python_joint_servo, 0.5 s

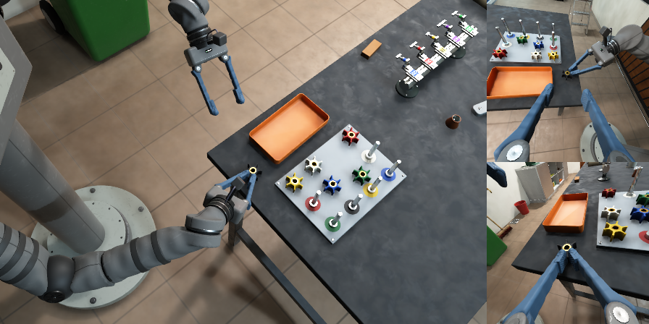R joints 25 13 -23 84 -135 68 -68, 631 -14 820, 41 76 -50, 88 -47 0, 3. L joints 90 59 -108 113 -97 27 -15, 564 136 947, 40 -65 -64, -85 -53 1, 60. Camera 590 -486 1846, 2 45 -89, 100 3 4
right.servo_j([0.435, 0.233, -0.402, 1.468, -2.359, 1.181, -1.180])
right.gripper.move(0.003)
left.servo_j([1.571, 1.029, -1.887, 1.965, -1.690, 0.472, -0.269])
left.gripper.move(0.060)

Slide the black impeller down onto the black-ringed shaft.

right.servo_j([0.462, 0.248, -0.398, 1.551, -2.410, 1.252, -1.105])
right.gripper.move(0.000)
